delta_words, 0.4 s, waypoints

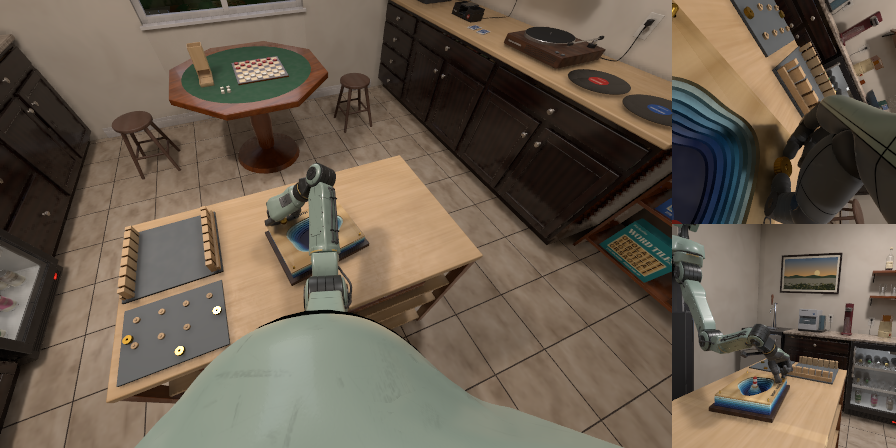R -192 733 555, -19 93 31, -91 -5 -41, 10, tips 22 35 129, 24 76 131, 8 52 90, -13 48 79. Base. Camera 796, 0 80 59, 100 0 0

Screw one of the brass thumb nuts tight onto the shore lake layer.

R down 1 ccw 1 close 10t501517492i503483490m500500496r500500496 B500500500
